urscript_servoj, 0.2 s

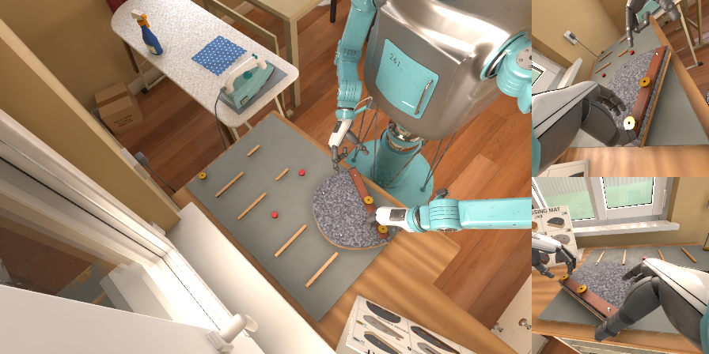R joints 8 13 -45 124 4 -61 68, 365 60 105, -1 72 -69, 100 -2 -4, 71, tips 15 -12 123, 15 105 124, 6 44 75. L joints 76 74 -97 114 82 -32 -16, 421 279 86, -1 1 -100, -61 79 1, 40, tips 15 -19 124, 23 -74 125, 6 -74 125. Torso joints 301. Base. Camera 795 418 1043, -17 -45 -88, -83 55 -12
servoj([0.1352, 0.2195, -0.7846, 2.1699, 0.0689, -1.0636, 1.1953]) # right
rq_move(65) # right
set_thumb([0.015, -0.012, 0.123]) # right
set_index([0.015, 0.105, 0.124]) # right
set_middle([0.006, 0.044, 0.075]) # right
servoj([1.3280, 1.2946, -1.6919, 1.9849, 1.4395, -0.5599, -0.2757]) # left
rq_move(149) # left
set_thumb([0.015, -0.019, 0.124]) # left
set_index([0.023, -0.074, 0.125]) # left
set_middle([0.006, -0.074, 0.125]) # left
set_torso([0.301])
set_base([0.000, 0.000, 0.0000])

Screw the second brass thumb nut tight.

servoj([0.1344, 0.2191, -0.7848, 2.1685, 0.0678, -1.0624, 1.1954]) # right
set_index([0.016, 0.105, 0.123]) # right
set_middle([0.006, 0.043, 0.075]) # right
servoj([1.1772, 1.3203, -1.5659, 2.0994, 0.9454, -0.5959, 0.3845]) # left
set_middle([0.006, -0.075, 0.125]) # left
set_base([0.000, 0.000, 0.0004])
